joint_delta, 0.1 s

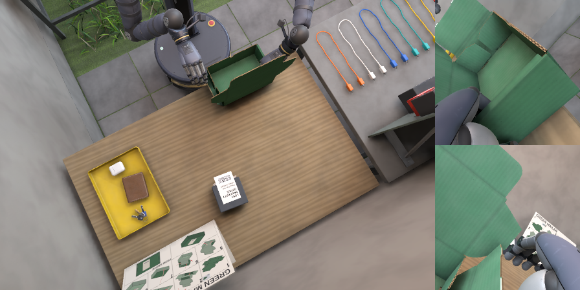R joints 9 14 -24 136 -16 -80 30, 505 -153 158, 50 -3 -86, 86 -6 51, 77, tips 14 -1 124, 21 90 125, 4 91 125, -12 91 122, -27 92 108. L joints 67 40 -84 76 111 -53 -76, 576 138 18, 16 -7 -99, 7 100 -6, 4, tips 13 -37 124, 20 -56 125, 4 -57 124, -13 -57 121, -28 -56 110. Torso joints 676. Base. Camera 927 -303 1174, -14 7 -99, 48 88 0

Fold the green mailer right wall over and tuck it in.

R437557506460529631530499t502501500i500500500m500500500r500500500l500500500 L487492493482496501489496t503479492i500511497m500502499r500501499l500501500 T499 B500500500
